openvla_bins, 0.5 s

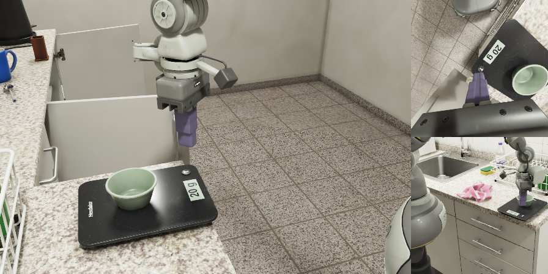R -33 3 695, 3 88 48, -47 44 -77, 0. Camera 428, -2 -88 -48

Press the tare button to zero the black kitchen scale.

127 142 136 128 128 128 4
